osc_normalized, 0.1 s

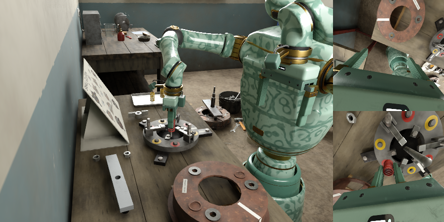R 509 -106 122, 0 -1 -100, -66 -76 0, 27. L 416 268 323, 0 0 -100, 0 -100 0, 110. Base. Camera 907 631 582, -41 -80 -44, -90 45 2

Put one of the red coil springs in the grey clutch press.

[-0.017, 0.035, -0.050, 0.000, 0.000, 0.000, 1.00, 0.000, 0.000, 0.000, 0.000, 0.000, 0.000, -1.00, 0.000, 0.000, 0.000]
